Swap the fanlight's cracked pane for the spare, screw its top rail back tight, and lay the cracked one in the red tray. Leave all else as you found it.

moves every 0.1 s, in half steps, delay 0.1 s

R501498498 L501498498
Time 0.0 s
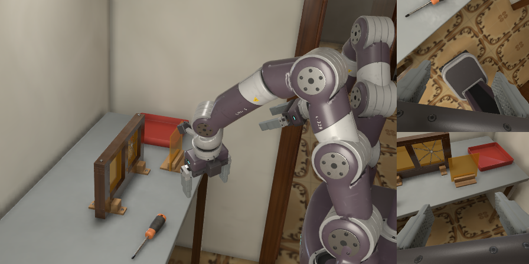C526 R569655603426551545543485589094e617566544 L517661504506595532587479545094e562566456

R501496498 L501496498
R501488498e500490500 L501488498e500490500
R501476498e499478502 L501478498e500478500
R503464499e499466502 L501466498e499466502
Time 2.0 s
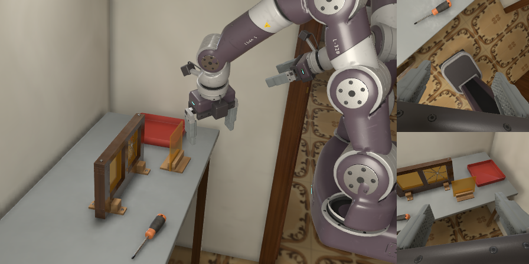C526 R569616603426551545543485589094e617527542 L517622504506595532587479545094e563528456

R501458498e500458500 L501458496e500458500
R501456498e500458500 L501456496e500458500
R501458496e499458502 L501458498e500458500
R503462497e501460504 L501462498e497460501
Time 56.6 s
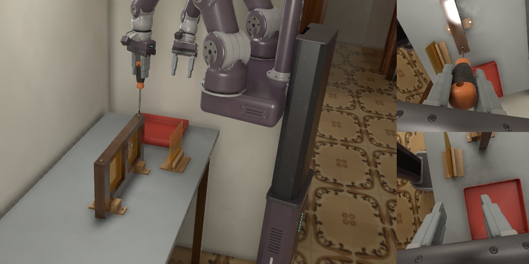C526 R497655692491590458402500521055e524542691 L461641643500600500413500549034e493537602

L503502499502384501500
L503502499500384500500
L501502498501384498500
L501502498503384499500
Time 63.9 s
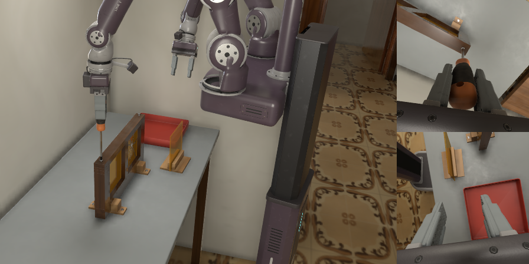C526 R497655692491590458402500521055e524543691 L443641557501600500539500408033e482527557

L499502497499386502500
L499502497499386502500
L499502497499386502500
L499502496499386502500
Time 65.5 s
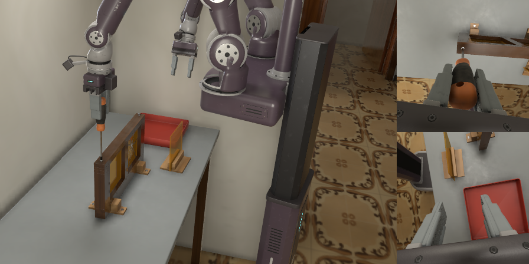C526 R497655692491590458402500521055e524543691 L442641557500600500531500595033e482527556

L503490499500552500500
L503490499500584500500
L504494499500606500500
L504498501500616500500
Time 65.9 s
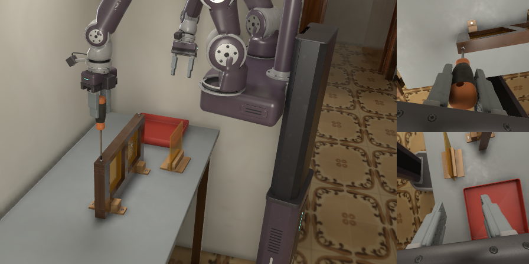C526 R497655692491590458402500521055e524543691 L442640557500600500569500572034e483526557

L502498501500620500500
L503498499500622500500
L504498499500620500500
L504498499500620500500
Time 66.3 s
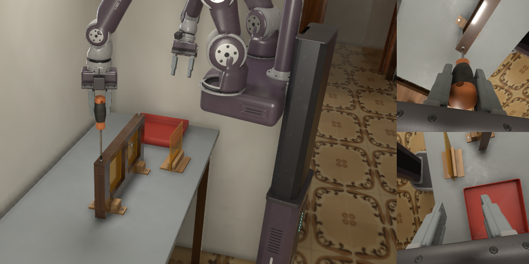C526 R497655692491590458402500521055e524543691 L442640557500600500600500493034e483526557

L504498499500620500500
L503498499500622500500
L503498497500620500500
L503498497500620500500
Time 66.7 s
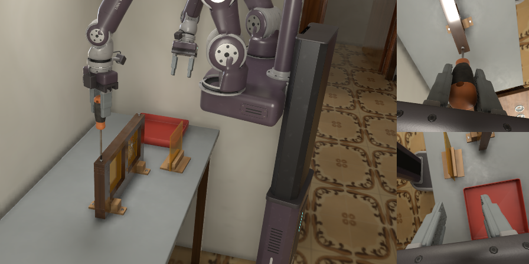C526 R497655692491590458402500521055e524543691 L443640557500600500559500419034e483526557

L503498497500620500500
L503498499500622500500
L503498499500622500500
L501498498499622502500
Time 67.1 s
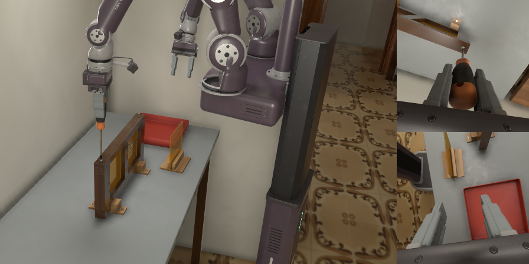C526 R497655692491590458402500521055e524543691 L443640557500600500475500403033e483526557

L501498496499620502500
L501498496498620499500
L501498498498620499500
L501498498500620500500
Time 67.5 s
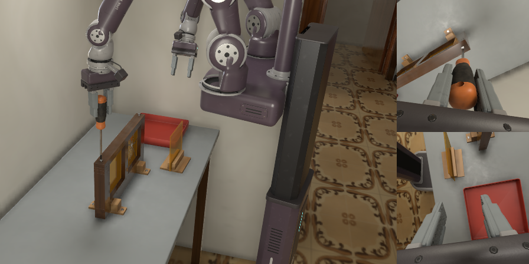C526 R497655692491590458402500521055e524543691 L443640556500600500410500457033e483526557

L503500499500620500500
L503502499500606500500
L503504499499582502500
L501506498499526502500
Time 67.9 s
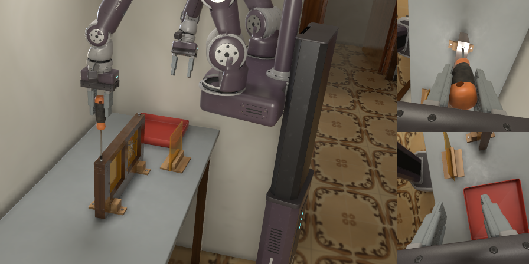C526 R497655692491590458402500521055e524543691 L443641556500600500406500535033e483526557

L503506499500468500500
L503504499502420501500
L503502499502394501500
L503502499502380501500
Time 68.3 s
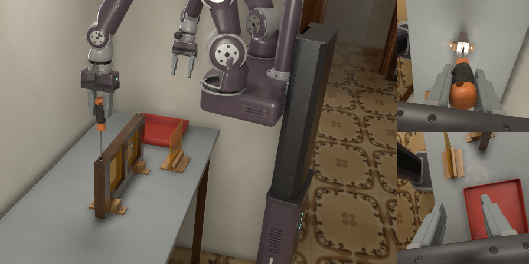C526 R497655692491590458402500521055e524543691 L443641556500600500400500507034e482526556

L502502501500376500500
L502502501500376500500
L500502500502378501500
L501502498501378503500
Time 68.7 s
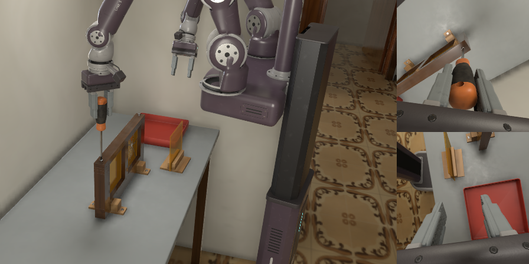C526 R497655692491590458402500521055e524543691 L443641557500600499431500428034e482526557

L501502498501376503500
L500502500501376503500
L500502500500378500500
L498502499500378500500
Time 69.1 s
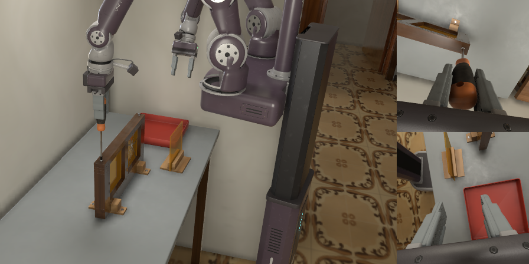C526 R497655692491590458402500521055e524543691 L443641557500600500512500401033e482526557

L501502498501378503500
L501502498501378503500
L499502497499376502500
L499502497500376500500
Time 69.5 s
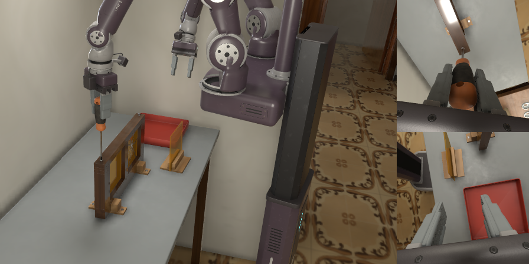C526 R497655692491590458402500521055e524543691 L443641557500600500584500446033e482527557

L499502497500378500500
L501502496499376502500
L501502496499376502500
L501502496500376500500
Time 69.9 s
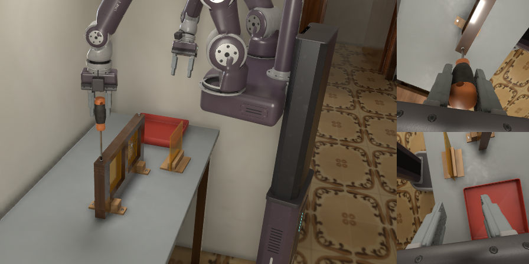C526 R497655692491590458402500521055e524543691 L442641557500600500595500530034e482526557

L501502496500380500500
L501502496500392500500
L501502496500412500500
L501502498500448500500
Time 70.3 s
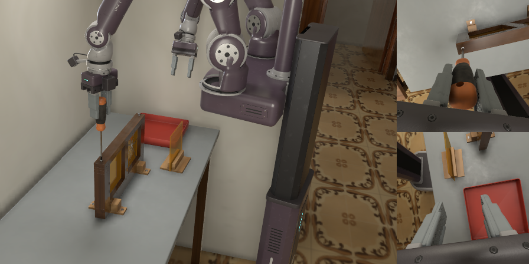C526 R497655692491590458402500521055e524543691 L442641557500600501544500590033e482526556

L503502499500480500500
hold
L503502499500498500500
hold
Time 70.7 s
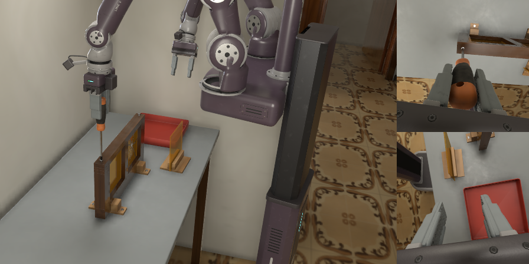C526 R497655692491590458402500521055e524543691 L442641557500600500530500595033e482526557

hold
L503496499500524500500
L503490499500552500500
L503490499500584500500
L503494499500606500500
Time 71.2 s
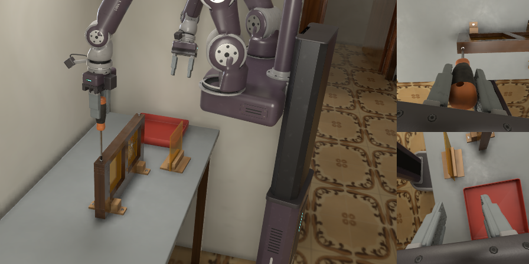C526 R497655692491590458402500521055e524543691 L442640557500600500553500585033e483526557

L504498499500618500500
L502498501500620500500
L502498501500622500500
L503498499500622500500
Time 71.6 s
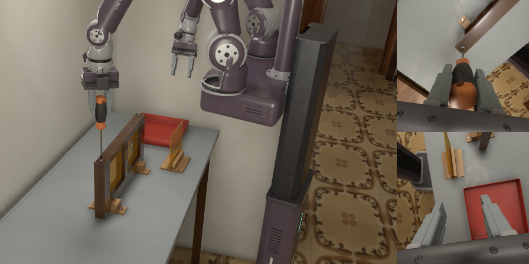C526 R497655692491590458402500521055e524543691 L442640557500600500599500516033e483526557

L504498499500620500500
L505498498500620500500
L505498498500622500500
L503498499500622500500
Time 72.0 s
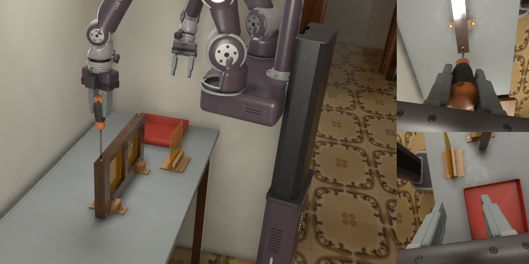C526 R497655692491590458402500521055e524543691 L443640557500600500575500434033e483526557

L503498499498622499500
L503498499498620499500
L503498497500620500500
L501498496500620500500
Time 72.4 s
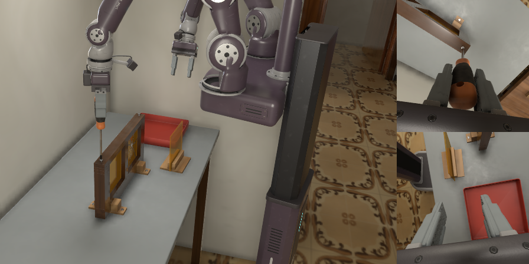C526 R497655692491590458402500521055e524543691 L443640557500600500497500400033e483526557

L501498496500620500500
L501498498500620500500
L503498499500620500500
L503498499499620502500
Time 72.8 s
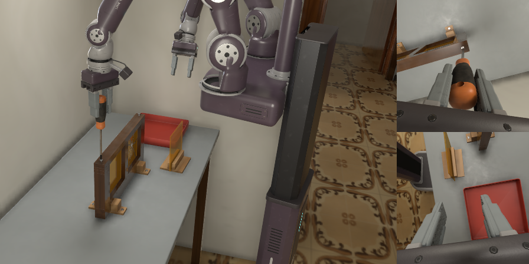C526 R497655692491590458402500521055e524543691 L443640556500600500421500439033e483526557

L501498498499620502500
L501500498500618500500
L501502498500606500500
L501504498500582500500
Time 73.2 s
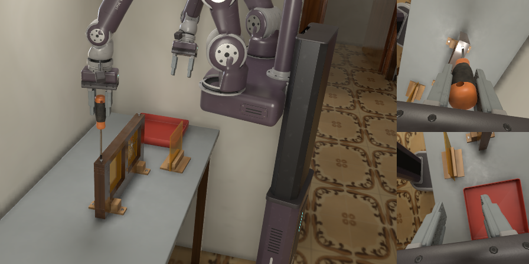C526 R497655692491590458402500521055e524543691 L443640556500600500402500520033e483526556

L501506498500526500500
L503506499500468500500
L503504499499420502500
L504502499501392503500
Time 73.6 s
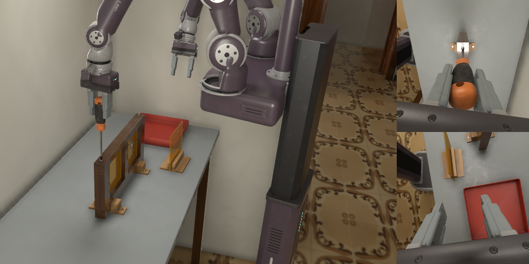C526 R497655692491590458402500521055e524543691 L443641556500600500401500517034e482526557

L503502499502380501500
L501502498502378501500
L500502500502378501500
L502502501500378500500
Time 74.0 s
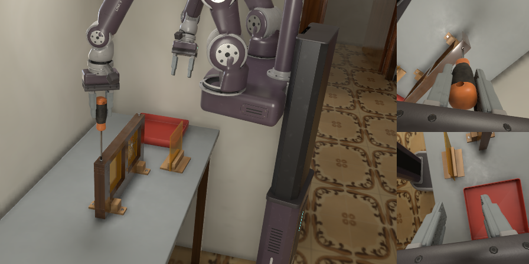C526 R497655692491590458402500521055e524543691 L443641556500600500417500445033e482526557

L502502501501378503500
L503502499501378503500
L501502498502376501500
L498502499502378501500
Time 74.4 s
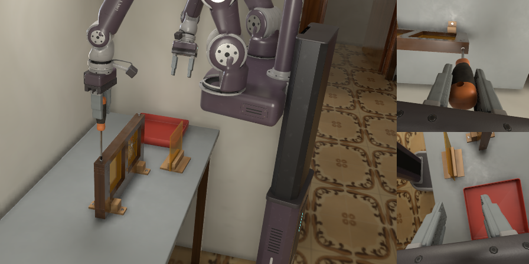C526 R497655692491590458402500521055e524543691 L443641557500600500489500401033e482526557

L500502500500376500500
L500502500499376502500
L501502498499376502500
L499502497501378503500
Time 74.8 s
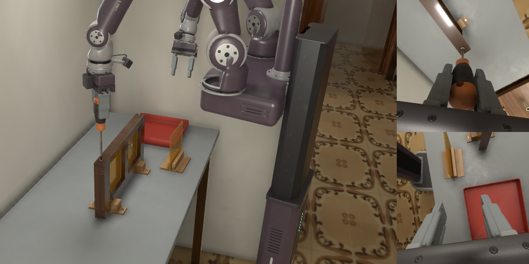C526 R497655692491590458402500521055e524543691 L443641557501600500570499429033e482526557

L499502496502378501500
L499502497500378500500
L501502498500376500500
L501502498499376502500
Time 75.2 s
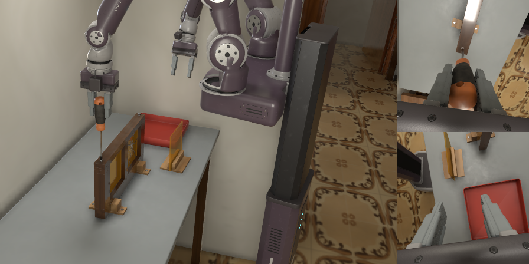C526 R497655692491590458402500521055e524543691 L442641557501600500600499508033e482526557

L501502496499376502500
L501502496500380500500
L501502496500392500500
L501502496500412500500
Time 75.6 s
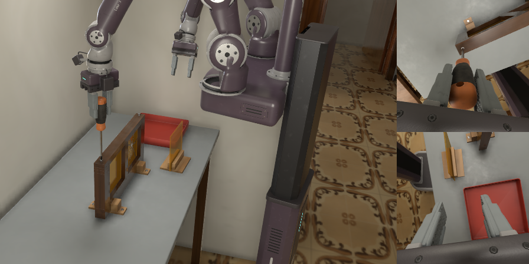C526 R497655692491590458402500521055e524543691 L442641557500600500551500586033e482526557

L503502497500448500500
L503502499
hold
hold
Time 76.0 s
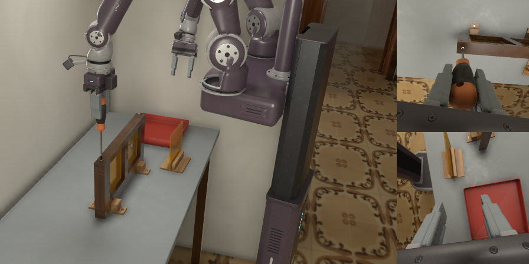C526 R497655692491590458402500521055e524543691 L442641557500600500530500595033e482526557

L503496499500524500500
L503490499500552500500
L503490499500584500500
L503494499500606500500
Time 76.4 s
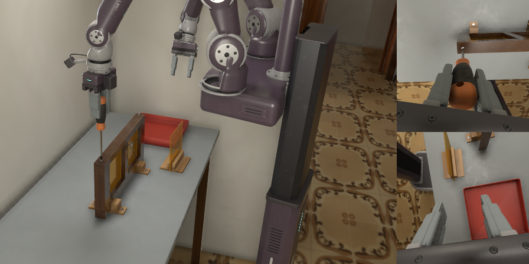C526 R497655692491590458402500521055e524543691 L442640557500600500554500584033e483526557

L504498499500616500500
L502498501500620500500
L502498501500620500500
L503498499500620500500
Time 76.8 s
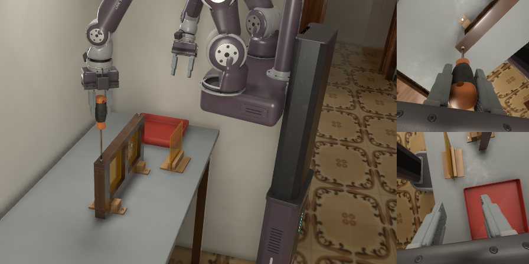C526 R497655692491590458402500521055e524543691 L442640557500600500599500516033e483526557

L504498499500622500500
L505498498500622500500
L505498498500620500500
L503498499500620500500
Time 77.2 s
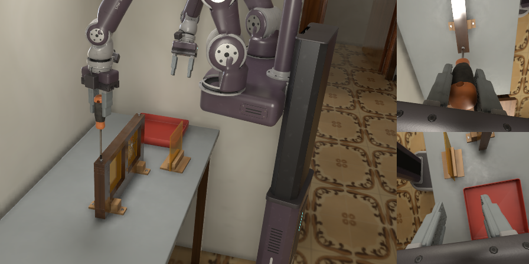C526 R497655692491590458402500521055e524543691 L443640557500600500575500434033e483526557

L503498499498622499500
L503498499498622499500
L503498497500622500500
L501498496500620500500
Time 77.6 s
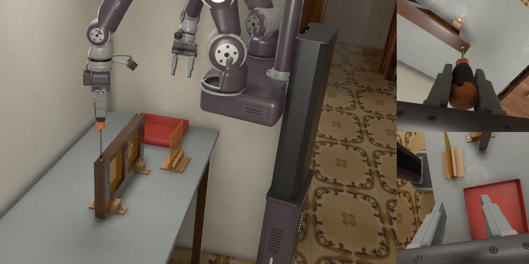C526 R497655692491590458402500521055e524543691 L443640557500600500497500400033e483526557

L501498496500620500500
L503498499500620500500
L503498499500620500500
L501498498499622502500
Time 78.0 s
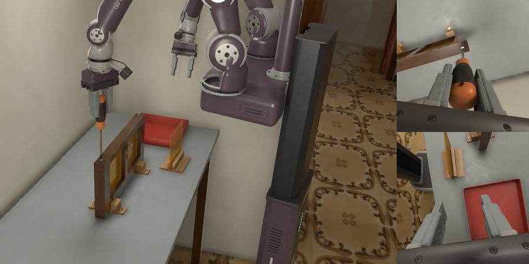C526 R497655692491590458402500521055e524543691 L443640557500600500421500438033e483525557

L501498498499622502500
L501500498500618500500
L501502498500606500500
L501504498500582500500
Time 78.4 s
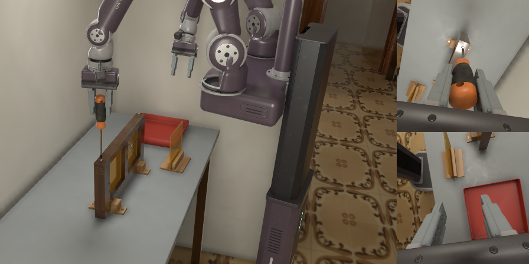C526 R497655692491590458402500521055e524543691 L443640556500600500402500520033e483526556

L503506499500526500500
L503506499500468500500
L503504499500422500500
L503502499502394501500
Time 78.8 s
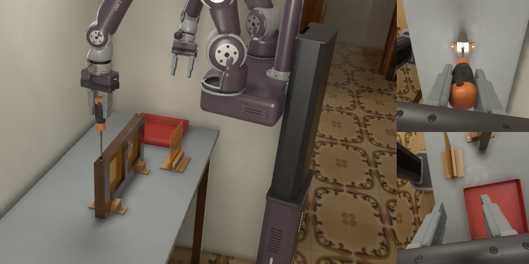C526 R497655692491590458402500521055e524543691 L443641556500600500403500526034e482526557

L503502499502380501500
L503502499502376501500
L502502501500376500500
L502502501500378500500
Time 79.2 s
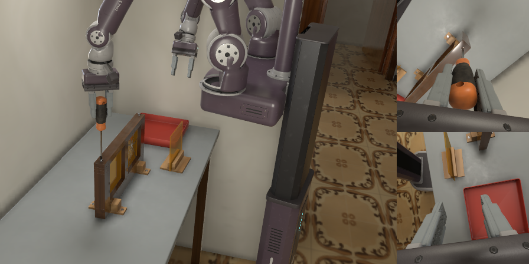C526 R497655692491590458402500521055e524543691 L443641556500600500417500445033e482526557

L502502501502378501500
L501502498501378503500
L501502498501378503500
L500502500500376500500
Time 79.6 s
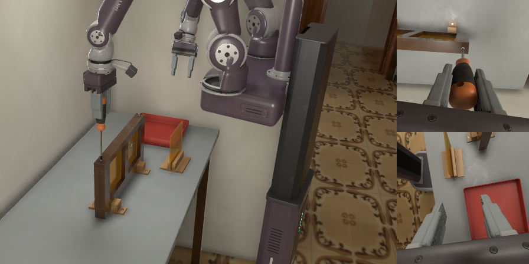C526 R497655692491590458402500521055e524543691 L443641557500600500489500401033e482526557

L500502500500376500500
L501502498499376502500
L501502498501378503500
L499502497501378503500
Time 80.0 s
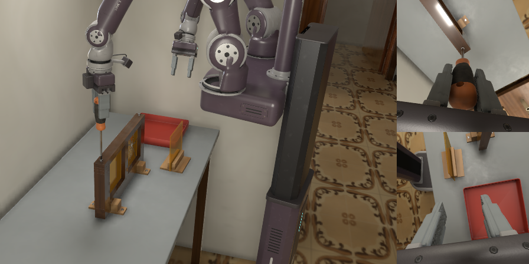C526 R497655692491590458402500521055e524543691 L443641557500600500570500429033e482526557

L499502497500378500500
L499502497500378500500
L501502496500378500500
L501502496499376502500
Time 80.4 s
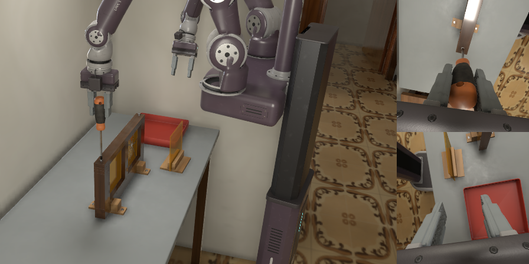C526 R497655692491590458402500521055e524543691 L442641557501600500600499508033e482526557

L501502496499376502500
L501502496500380500500
L501502496500394500500
L501502496500412500500
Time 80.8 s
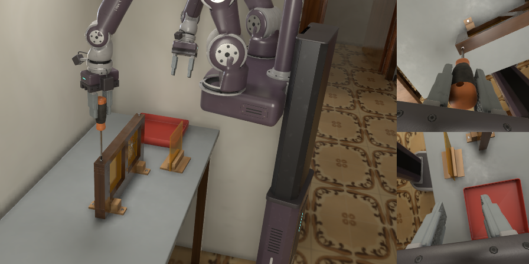C526 R497655692491590458402500521055e524543691 L442641557500600501551499586033e482526556

L503502499500448500500
L503502499
L503502499500496500500
L503502499500498500500
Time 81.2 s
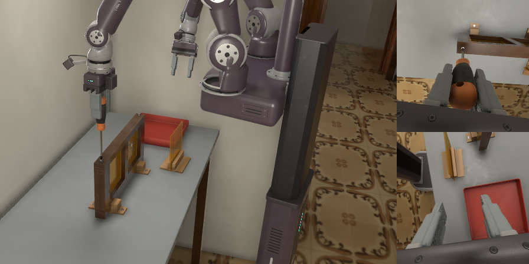C526 R497655692491590458402500521055e524543691 L442641557500600500531500595033e482526556

hold
hold
L503496499500524500500
L503490499500552500500
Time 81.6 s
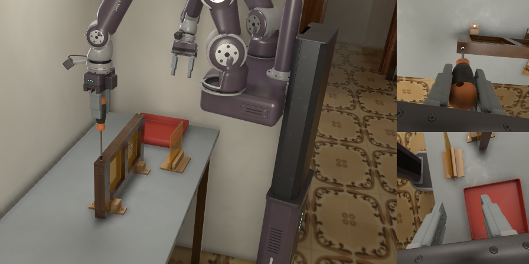C526 R497655692491590458402500521055e524543691 L442641557500600500541500591034e482526557

L503490499500584500500
L503494499500606500500
L503496499500618500500
L503498499500620500500
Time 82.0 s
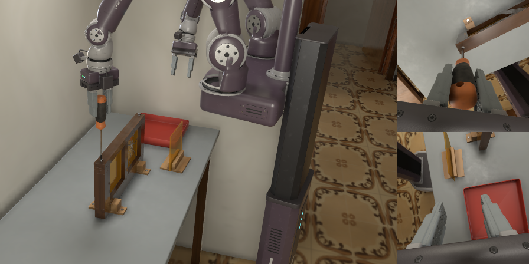C526 R497655692491590458402500521055e524543691 L442640557500600500588500547033e483526557

L503498499500620500500
L504498499500620500500
L504498499500620500500
L504498499500622500500
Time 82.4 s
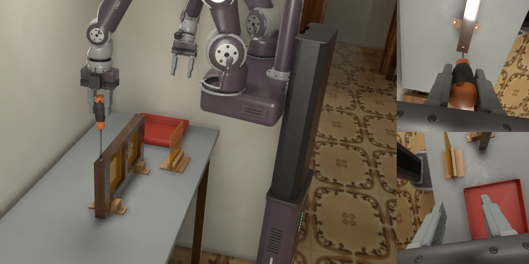C526 R497655692491590458402500521055e524543691 L443640557500600500593500462033e483525557

L503498499500622500500
L503498499500622500500
L503498499498620499500
L503498499498620499500
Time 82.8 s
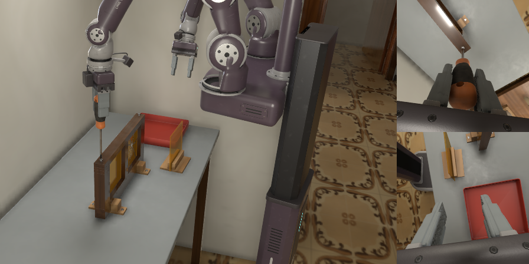C526 R497655692491590458402500521055e524543691 L443640557500600500519500402033e483525557

L503498497500620500500
L503500497500622500500
L501498496500622500500
L501498498500620500500
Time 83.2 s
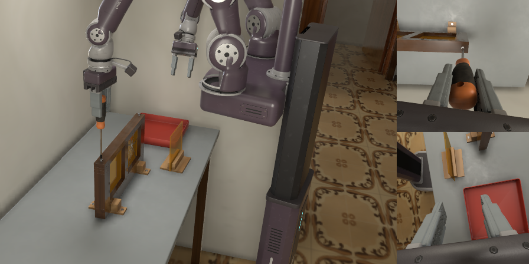C526 R497655692491590458402500521055e524543691 L443640556500600500436500423033e483525557

L501498498500620500500
L503498499499622502500
L501498498499620502500
L501498498500618500500
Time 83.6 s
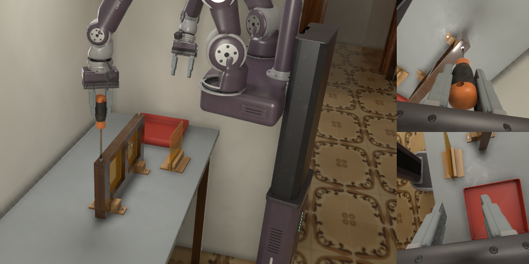C526 R497655692491590458402500521055e524543691 L443640556500600500400500500033e483525557

L501502498500606500500
L501506498500580500500
L503506499500526500500
L503506499500470500500
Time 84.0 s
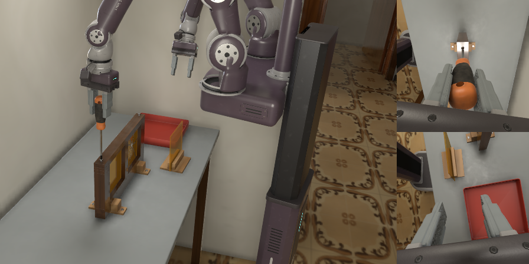C526 R497655692491590458402500521055e524543691 L442641556500600500409500542033e482526556

L503504499499420502500
L504502499500392500500
L503502499502382501500
L503502499502378501500
